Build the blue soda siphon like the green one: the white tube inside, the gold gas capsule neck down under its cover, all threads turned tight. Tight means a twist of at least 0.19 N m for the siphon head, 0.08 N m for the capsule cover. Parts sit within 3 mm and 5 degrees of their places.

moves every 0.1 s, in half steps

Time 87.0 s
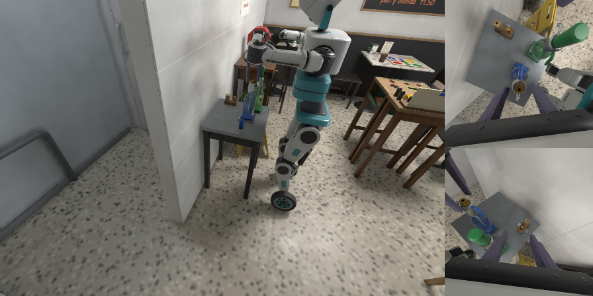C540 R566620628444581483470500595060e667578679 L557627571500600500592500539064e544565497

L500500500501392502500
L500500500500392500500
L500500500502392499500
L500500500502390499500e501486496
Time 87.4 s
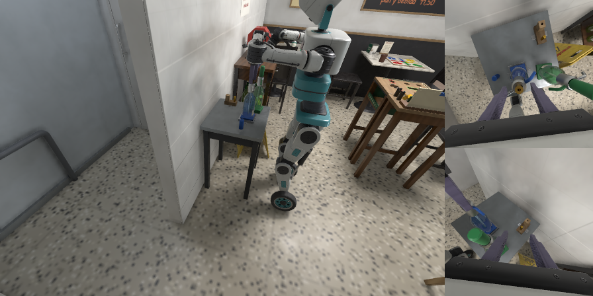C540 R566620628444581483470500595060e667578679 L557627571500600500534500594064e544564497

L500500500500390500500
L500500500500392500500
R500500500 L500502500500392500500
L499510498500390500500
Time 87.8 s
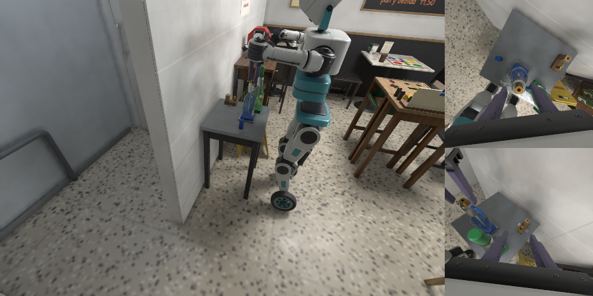C540 R566620628444581483470500595060e667579679 L557628571499600500454499589064e544562496

L500532500500408500500
L500566500499436498500
L500566500500464500460
L500534500500486500460
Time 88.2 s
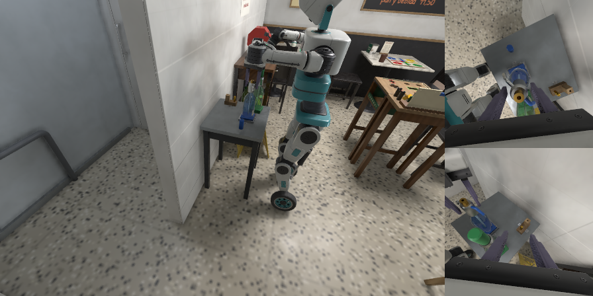C540 R566620628444581483470500595060e667579679 L557639571500600500416500554064e544566497

L500506500502498499460
L500500500
L500500500500500500460
L500500500500500500490
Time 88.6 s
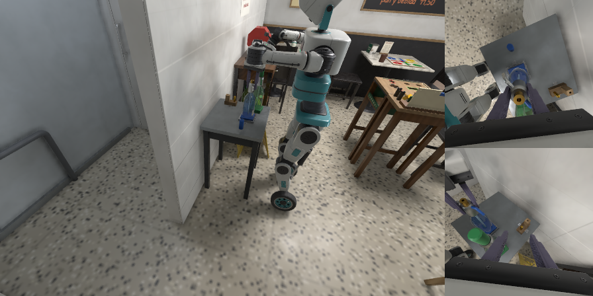C540 R566620628444581483470500595060e667579679 L557639571500600501415500553043e544567497

L500500500500500500490
L500500500500500500490
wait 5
L500500500500546500500
L500500500498590501500
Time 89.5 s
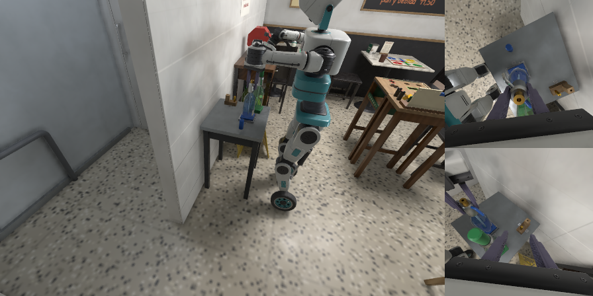C540 R566620628444581483470500595060e667579679 L557639571500600501423500564043e544567496

L500500500498604501500
L500500500500606500500
L500500500499608503500
L502500499499608503500
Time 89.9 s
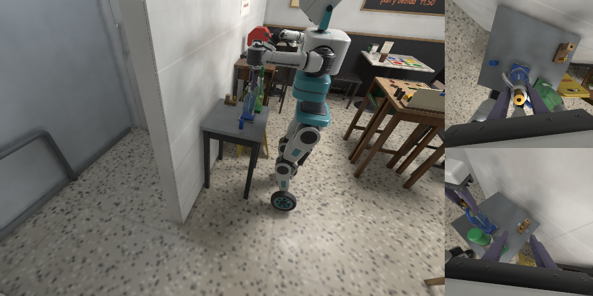C540 R566620628444581483470500595060e667579679 L557639571500600500493500600043e544568497

L501500497500606500500
L499500498500606500500
L499500498500606500500
L499500498499606503500
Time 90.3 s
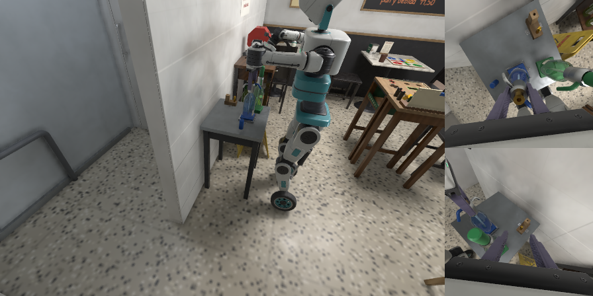C540 R566620628444581483470500595060e667579679 L557640571500600501567499574043e544568497

L499500498499608503500
L499500498501608502500
L499502498501606502500
L500502500499606503500
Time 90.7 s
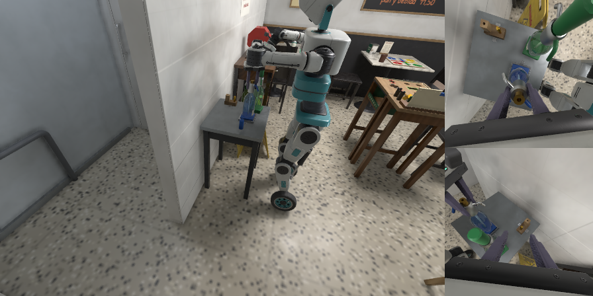C540 R566620628444581483470500595060e667579679 L557640571500600501600500503043e544569496

L500502500499606503500
L499500498501606502500
L499500498501608502500
L497500499501608502500e501492502
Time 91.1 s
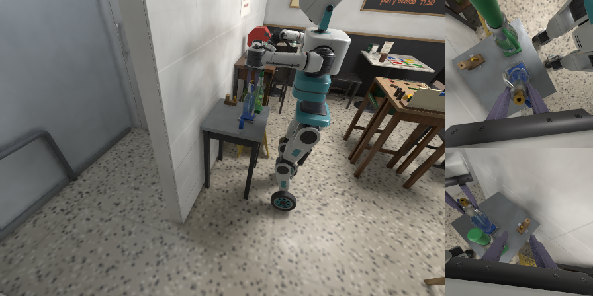C540 R566620628444581483470500595060e667579679 L557640571500600500571500429043e544569497

L498502501501606502500
L498502501501606502500
L498500501500606500500
L497500499500606500500
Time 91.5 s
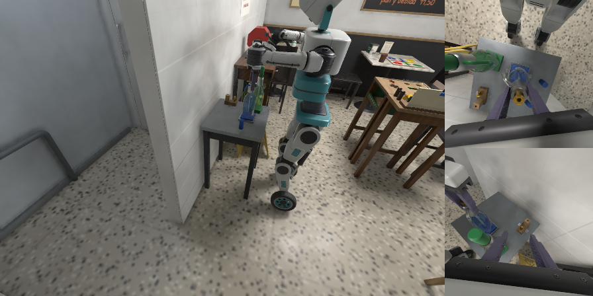C540 R566620628444581483470500595060e667579679 L557640571500600500498500400043e544568497

L498500501500606500500
L498500501500606500500
L498500501500608500500
L500500500500608500500
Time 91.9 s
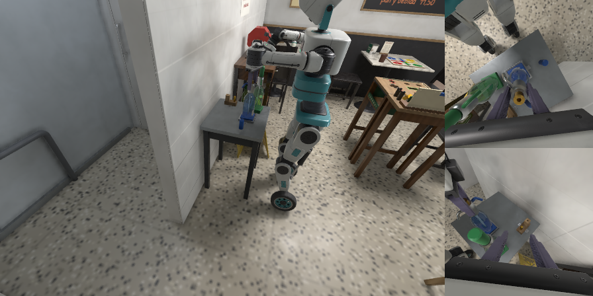C540 R566620628444581483470500595060e667579679 L557640571500600500433500426043e544568497

L500500500500606500500
L500500500500598500500
L501500502500562500500
L501500502500522500500
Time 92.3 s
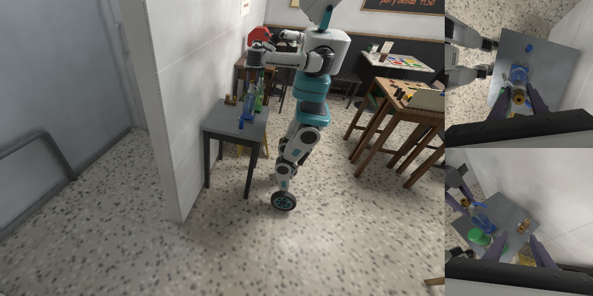C540 R566620628444581483470500595060e667579679 L557640571500600500400500493043e544569497

hold
hold
L500500500500500500521
hold
hold
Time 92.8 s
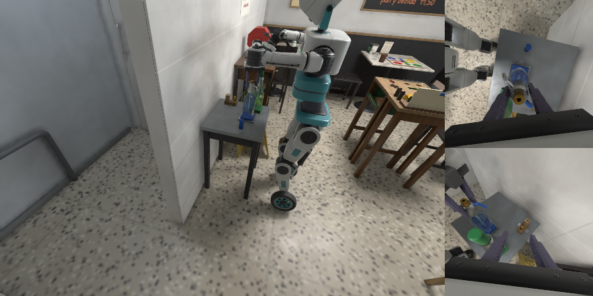C540 R566620628444581483470500595060e667579679 L557640571500600500400500494062e544569497

hold
hold
hold
L500480500500492500500
L500442500500476500500
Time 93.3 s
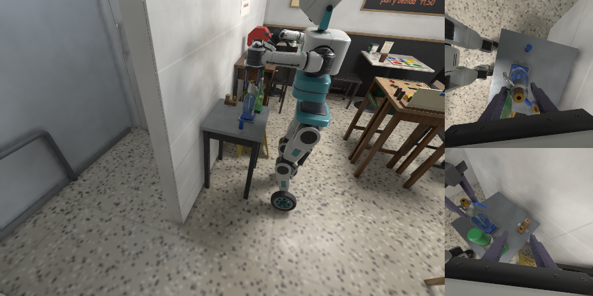C540 R566620628444581483470500595060e667579679 L557637571500600500401500489064e544568497

L500432500500448500500e502458499
L500456500500414500500e502468499
L500482500500394500500e502480499
L500494500499390498500
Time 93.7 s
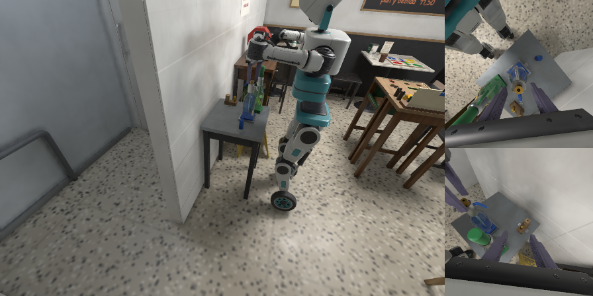C540 R566620628444581483470500595060e667579679 L557628571499600500421500438064e544561496

L502498499499388498500
L500500500500388500500
L500500500500388500500
L500500500502388499500
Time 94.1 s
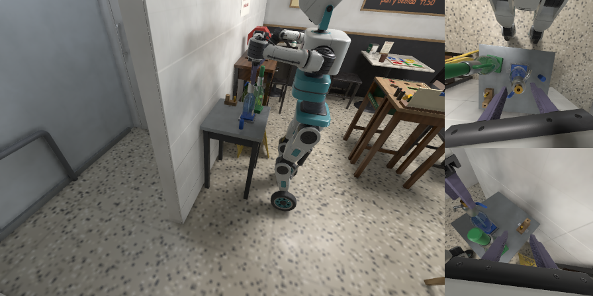C540 R566620628444581483470500595060e667579679 L557628571500600500505500400064e545560497

L500500500502388499500
L500500500500388500500
L500500500500388500500
L500500500500388500500e502484499
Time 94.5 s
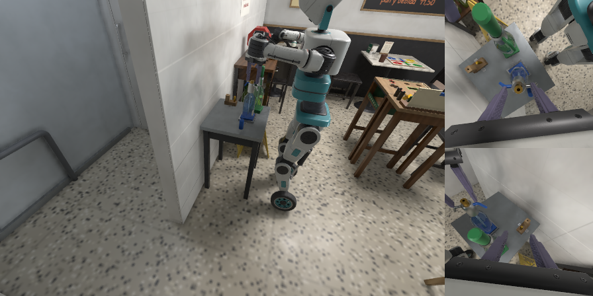C540 R566620628444581483470500595060e667579679 L557628571500600500578500438064e545558497

L500500500500388500500
L500500500500388500500
L500500500502388499500
L500500500502388499500
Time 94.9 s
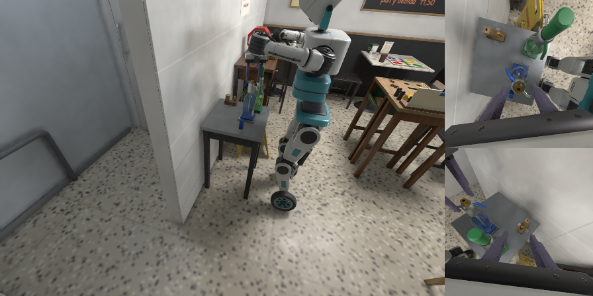C540 R566620628444581483470500595060e667579679 L557628571500600500598500518064e545555496

L500504500500388500500
L500510500500388500500
L500532500500404500500e501498502
L500566500500434500500
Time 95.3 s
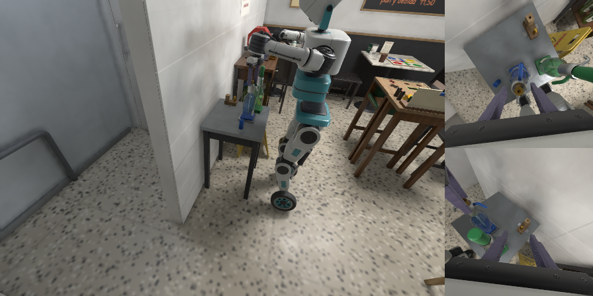C540 R566620628444581483470500595060e667579679 L557633571500600500559500581064e545554497

L500566500500464500460
L500534500500486500460
L500506500500496500460
hold
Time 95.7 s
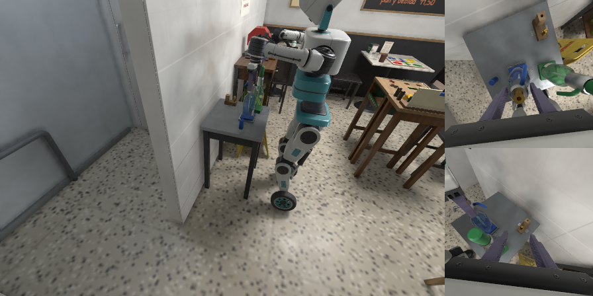C540 R566620628444581483470500595060e667579679 L557640571500600500549500587050e545558498

L500500500500500500460
L498500501500502500460
L498500501500502500490
L500500500500500500490
L500500500500500500490
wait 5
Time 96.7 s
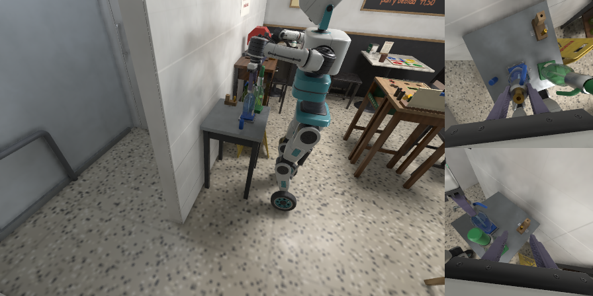C540 R566620628444581483470500595060e667579679 L557640571500600500550500587043e545558498

L498500501500546500500
L498500501500592500500
L498500501500606500500
L500500500500608500500
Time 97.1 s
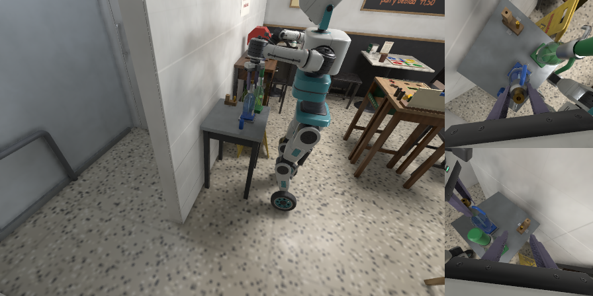C540 R566620628444581483470500595060e667579679 L557640571500600500588500548043e545560498

L500500500500610500500
L500500500500610500500
L500500500500608500500
L501500502500608500500e500500500
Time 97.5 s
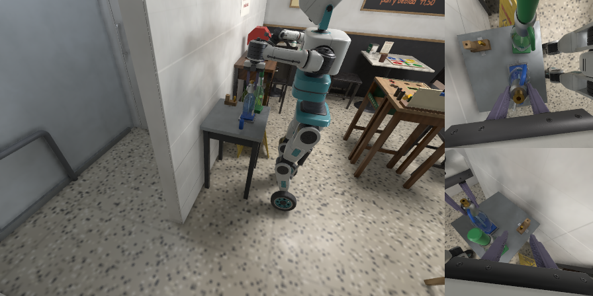C540 R566620628444581483470500595060e667579679 L556640571500600500591500459043e544562497

L501500502500608500500
L502500499500610500500
L502500499500610500500
L500500500500608500500
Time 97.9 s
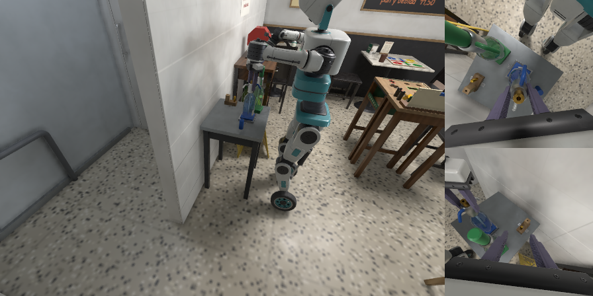C540 R566620628444581483470500595060e667579679 L557640571500600500531500405043e544562497

L500500500500608500500
L501500497500610500500
L501500497500610500500e500498500
L501500497500608500500
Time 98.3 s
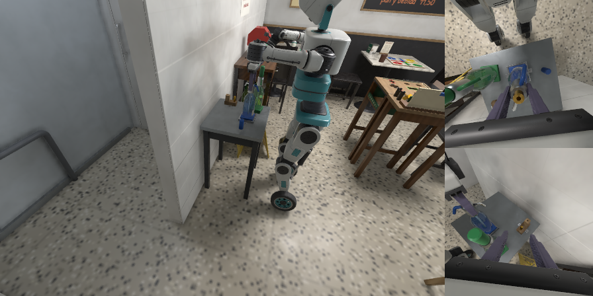C540 R566620628444581483470500595060e667578679 L557640571500600501460501408043e544563497

L501500497498608501500
L501500497498610501500
L499500498498610501500
L499500498498602501500
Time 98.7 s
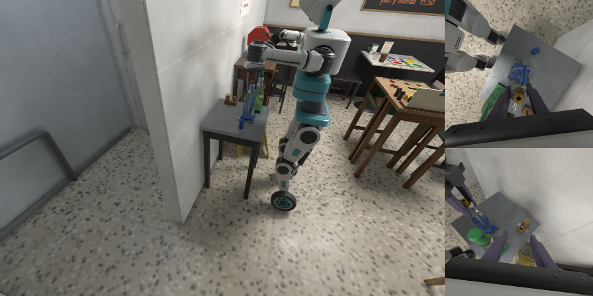C540 R566620628444581483470500595060e667578679 L557641571500600501403501476043e544564497

L499500498499562503500
L499500498499522503500
hold
hold
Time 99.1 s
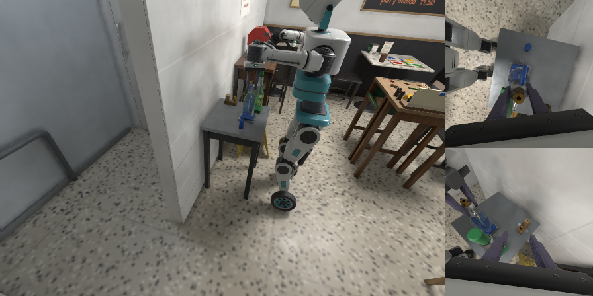C540 R566620628444581483470500595060e667578679 L557641571500600500400500495043e544565497

L499500498500500500521
hold
hold
hold
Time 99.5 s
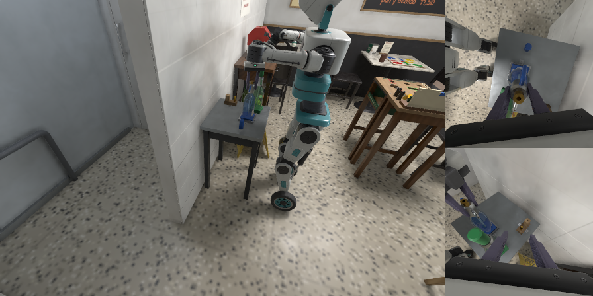C540 R566620628444581483470500595060e667578679 L557641571500600500400500495055e544565497

hold
hold
L500494500501496502500
L500460500500482500500
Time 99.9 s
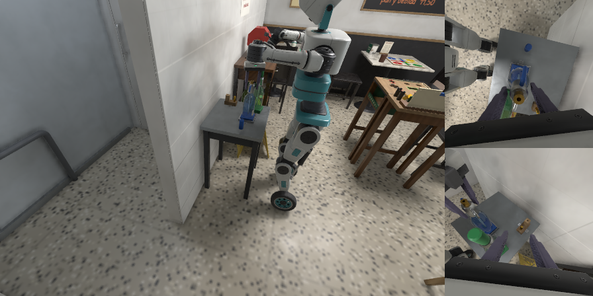C540 R566620628444581483470500595060e667578679 L557639571500600500400500492064e544564497

L500430500500464500500
L500442500500434500500e504462501
L500470500500406500500e504470501
L500490500499394498500
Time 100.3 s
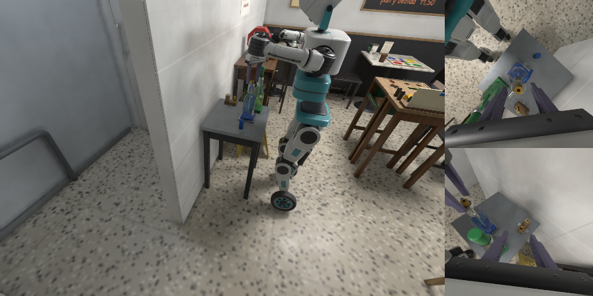C540 R566620628444581483470500595060e667579679 L557629571499600500414500449064e545557496

L500498500499392498500
L500500500500390500500
L500500500500390500500
L500500500500392500500
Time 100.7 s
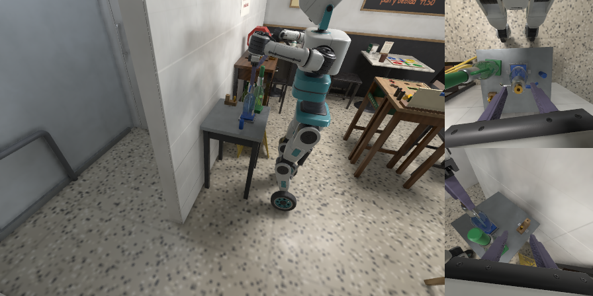C540 R566620628444581483470500595060e667579679 L557629571500600500490500400064e545555497

L500500500500392500500e503484503
L500500500502390499500
L500500500502390499500
L500500500500392500500
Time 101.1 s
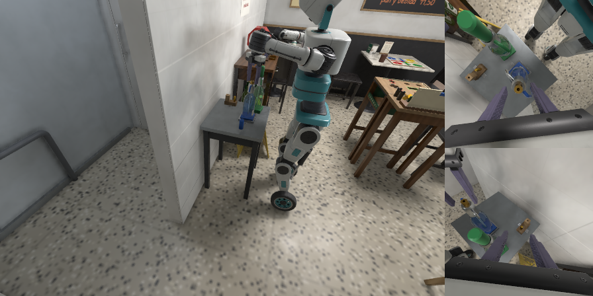C540 R566620628444581483470500595060e667578679 L557629571500600500567500426064e546552497

L500500500500392500500e505482503
L500500500500390500500
L500500500502390499500
L500500500502392499500
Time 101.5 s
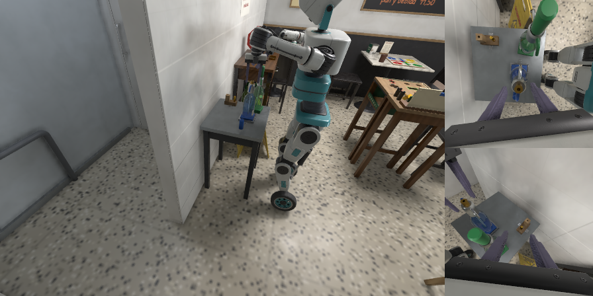C540 R566620628444581483470500595060e667579679 L557629571500600500600500499064e547549497

L500500500500392500500e505482503
L500500500500392500500
L500500500500390500500
L500500500500390500500e508478504
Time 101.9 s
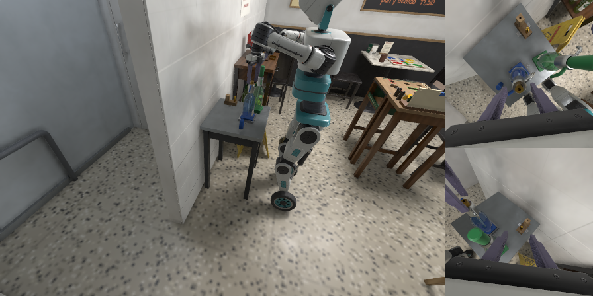C540 R566620628444581483470500595060e667579679 L557629571500600500568500573064e548545498

L500500500500392500500
L500498500500392500500
L501500502502390499500
L500500500500390500500e513474506
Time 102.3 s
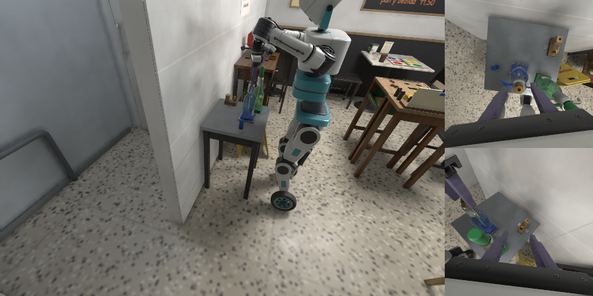C540 R566620628444581483470500595060e667578679 L557629571500600500492499600064e549541499

L502500499500392500500
L500506500500392500500
L500520500500396500500
L498548501500420500500
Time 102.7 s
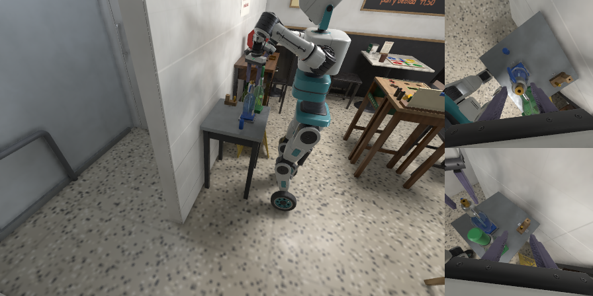C540 R566620628444581483470500595060e667579679 L557632571499600500424499565064e552536501

L498570501500450500460
L500552500502478499460
L500518500502494499460
hold
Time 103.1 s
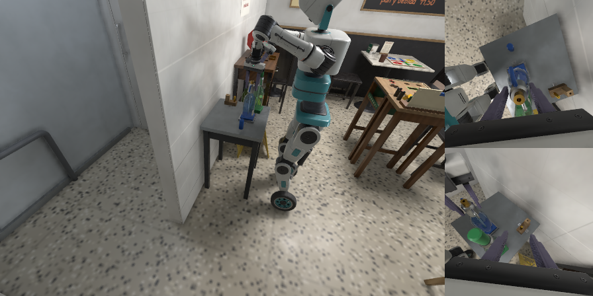C540 R566620628444581483470500595060e667579679 L557641571500600501415500552047e551539503

L502498499500500500460
L500500500500500500460
L502500499500500500490
L500500500500500500490
L500500500500500500490
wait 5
L500500500498544501500
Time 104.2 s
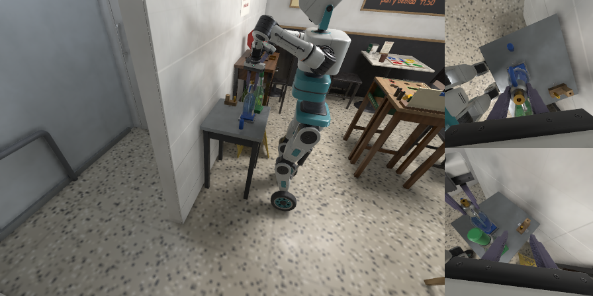C540 R566620628444581483470500595060e667579679 L557641571500600501414500552042e551539503

L500500500498588501500
L500500500500602500500
L502500499500602500500
L502500499500602500500e494514495
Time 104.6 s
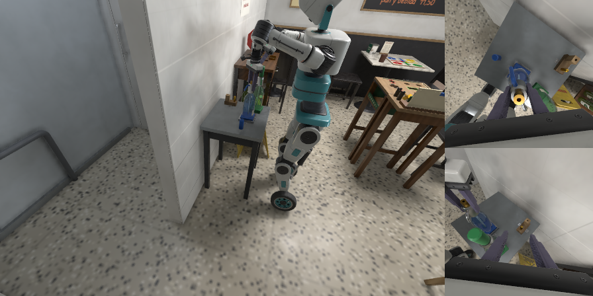C540 R566620628444581483470500595060e667579679 L557641571500600500469500595042e549544502

L500500500500602500500
L500500500500604500500
L501500497500604500500
L501500497500602500500
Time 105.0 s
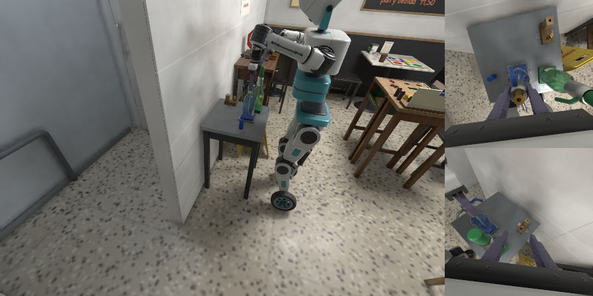C540 R566620628444581483470500595060e667579679 L557641571500600500546500589042e548548501

L501500497501602502500
L499500498499602503500
L499500498498602501500e497508499
L497502499498604501500
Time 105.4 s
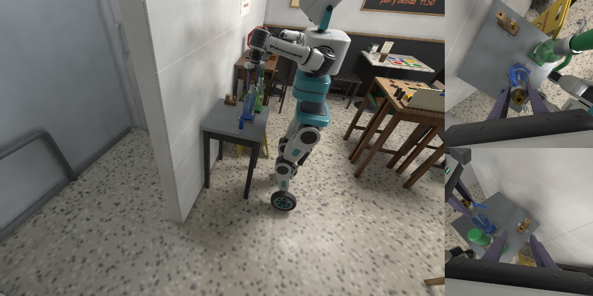C540 R566620628444581483470500595060e667579679 L557641571500600500595500532042e547551500

L499500498501604502500
L499500498501602502500
L499500498501602502500
L499500498499604503500e499508503
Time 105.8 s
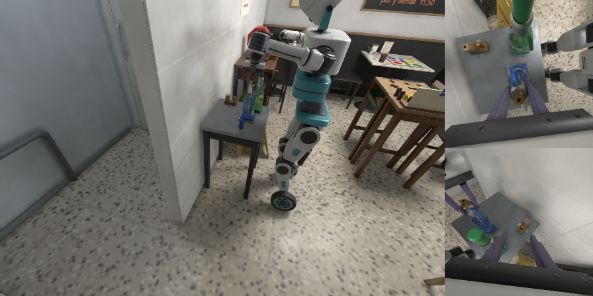C540 R566620628444581483470500595060e667579679 L557641571500600500590500456042e546554499

L500500500499604503500
L498500501501602502500
L497500499501602502500
L497500499501602502500e499504498
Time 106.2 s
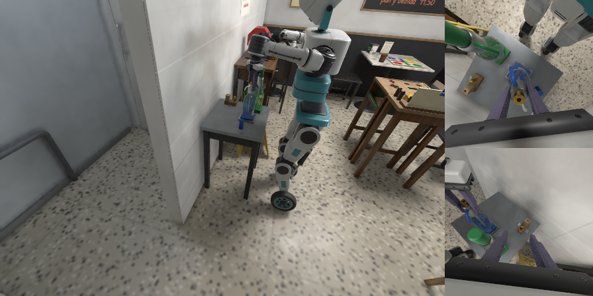C540 R566620628444581483470500595060e667579679 L557641571500600500532500405042e545557498

L498500501500602500500
L498500501500604500500
L498500501501604502500
L500500500501602502500e499502496
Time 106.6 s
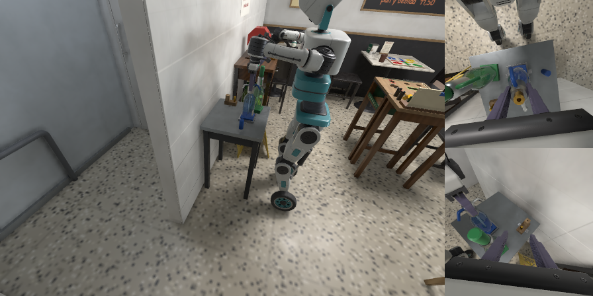C540 R566620628444581483470500595060e667579679 L557641571500600500456500410042e545558498

L498500501500602500500
L498500501500604500500
L499500498500598500500
L499500498498566501490
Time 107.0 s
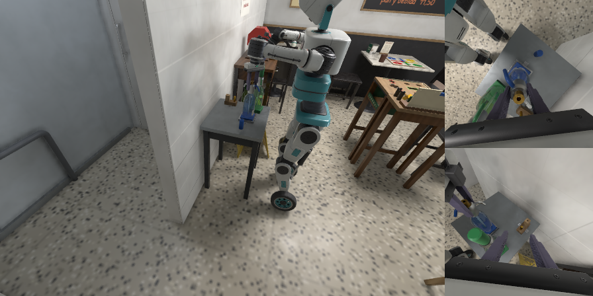C540 R566620628444581483470500595060e667579679 L557641571500600501407500462044e545560498

L499502498498528501490
L499502498500510500490
hold
hold
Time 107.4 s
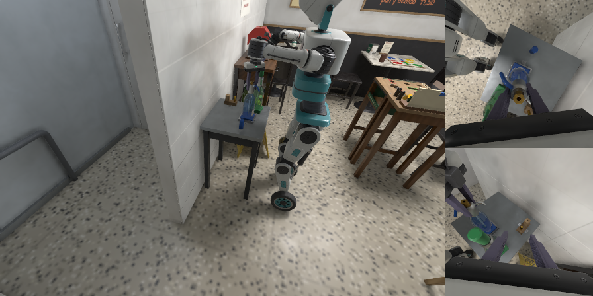C540 R566620628444581483470500595060e667579679 L557641571500600501404500473043e545560498

hold
hold
hold
L499502498498502501529
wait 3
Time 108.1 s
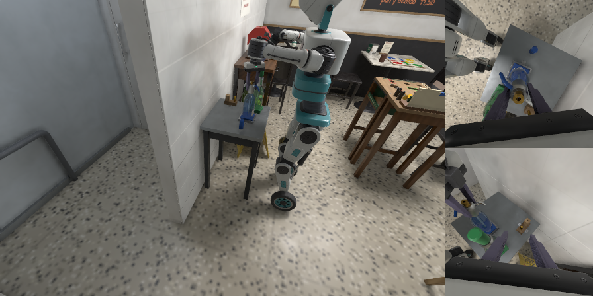C540 R566620628444581483470500595060e667579679 L557641571500600500404500474059e545560498

hold
L502500499500500500500
hold
hold
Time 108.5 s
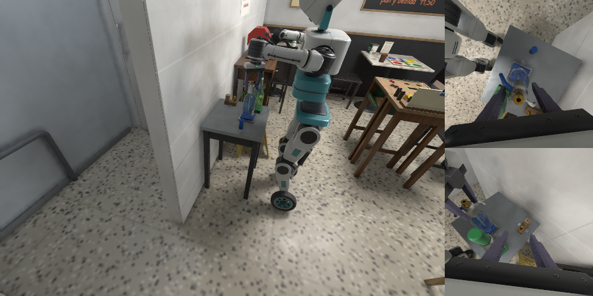C540 R566620628444581483470500595060e667579679 L557641571500600500403500474072e545560498

hold
R497506505500500500482 L500490500
R493514513 L500476500
R489528525 L500458500
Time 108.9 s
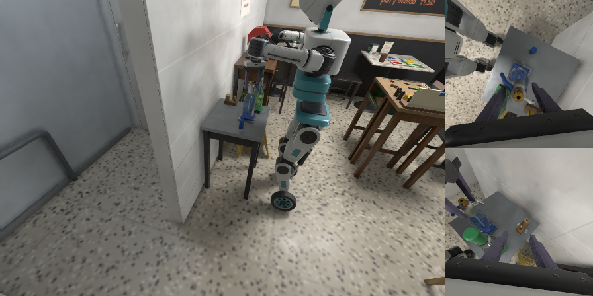C540 R565622629444581483470500595060e667579679 L557639571500600500403500474072e545559498

R484540535498498501500 L500442500
R477552547500496500500 L499424498500496500500e507454489
R473562555500496500500 L499416496503490501488
R471570553500496500500 L494426489505474503500
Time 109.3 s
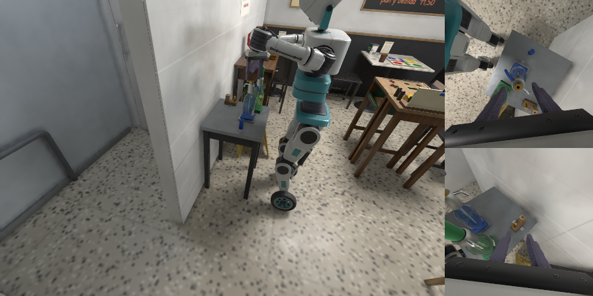C540 R560635640445581480467501595042e668580678 L556621570499600502405499468072e546550495

R469572548500496500500 L490444482507458502500
R467572527502496499500 L485466473509438501500
R466572506503496501500 L483486466513422502500
R467572481501496502500 L481500460519412500500
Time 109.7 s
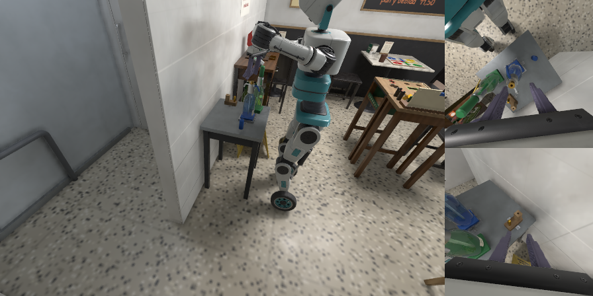C540 R553649645445581479464501593042e663589677 L554615565495600508427501432060e547545485

R464572461500496500500 L478504459522406497500e509494424
R463570449502496499500 L478506457523404495500e514496426
R466566446502496499500 L478508459523404493500e516500426
R472554452 L478508459526404490500
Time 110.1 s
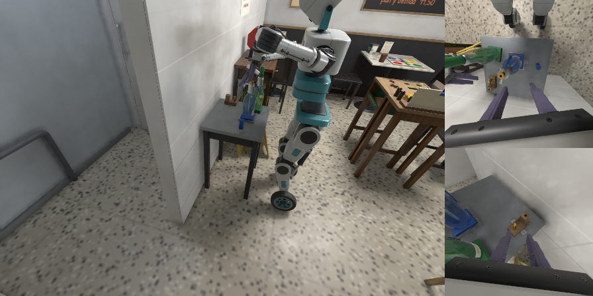C540 R545666633447581477461501592042e653602672 L548616554487597521499521402060e550545468

R477542461500498500500 L478506457527404487500
R485530473 L480506456531406484500
R491518484 L480506458532408481500
R498508494 L480506458533408479500
